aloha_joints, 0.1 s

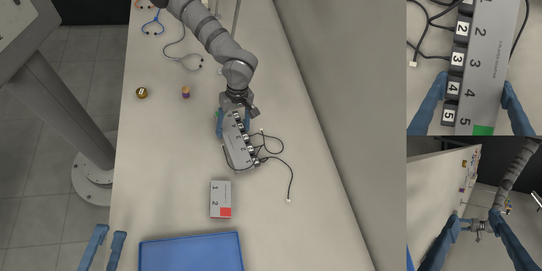R joints 43 55 -48 51 -79 133 92, 489 -367 939, -12 99 -9, -38 4 93, 50. L joints 75 11 -85 48 -120 81 -45, 704 59 821, 13 -20 -97, -84 -54 0, 88. Camera 679 -343 1499, -9 45 -89, 96 27 4
[1.301, 0.197, -1.488, 0.839, -2.103, 1.415, -0.781, 0.71, 0.745, 0.957, -0.846, 0.898, -1.377, 2.317, 1.607, 0.40]

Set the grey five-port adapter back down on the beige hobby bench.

[1.300, 0.197, -1.488, 0.838, -2.103, 1.413, -0.781, 0.90, 0.745, 0.957, -0.846, 0.899, -1.377, 2.317, 1.607, 0.40]
